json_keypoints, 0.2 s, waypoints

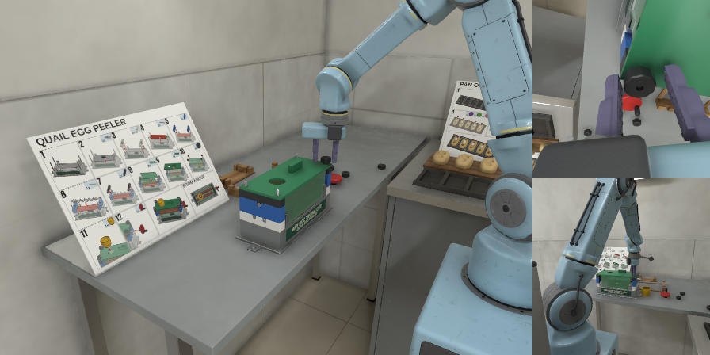R 487 -101 150, 1 -1 -100, 89 46 0, 36. Base. Camera 109 755 474, 52 -77 -38, -83 -56 0
{"arm": {"points": [485.7, -100.5, 270.0, 461.7, -114.3, 149.9, 511.4, -88.7, 150.1]}, "base": [0.0, 0.0, 0.000]}

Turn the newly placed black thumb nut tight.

{"arm": {"points": [491.5, -102.6, 269.0, 484.9, -111.1, 149.0, 498.9, -96.8, 148.9]}, "base": [0.9, 0.0, 0.000]}
